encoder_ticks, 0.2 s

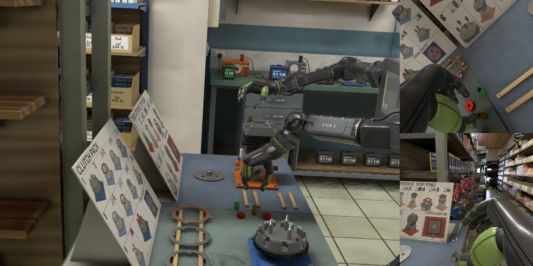R joints 59 84 -72 108 -165 0 -74, 539 -321 215, 48 62 -62, 86 -17 49, 47, tips 15 16 124, 21 78 126, 4 78 126, -13 78 122, -28 80 109. L joints 78 55 -89 100 51 -58 51, 562 258 84, 1 4 -100, -100 8 -1, 17, tips 15 -25 124, 15 -70 125, 6 -43 74, -10 -40 66, -21 -40 59. Torso joints 462. Base. Camera 733 1591 611, 0 -96 -27, -100 -1 5
2718,3004,1226,3271,173,2047,1209,47,15,16,124,21,78,126,4,78,126,-13,78,122,-28,80,109,2937,2669,1038,3181,2633,1392,2626,17,15,-25,124,15,-70,125,6,-43,74,-10,-40,66,-21,-40,59,462,0,0,2048

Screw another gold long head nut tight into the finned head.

2721,3004,1223,3271,173,2047,1209,47,15,16,124,21,77,126,4,78,126,-13,78,122,-28,80,109,2910,2678,1036,3157,2627,1419,2658,16,15,-25,124,15,-69,125,6,-43,74,-10,-40,66,-21,-40,59,462,0,0,2048
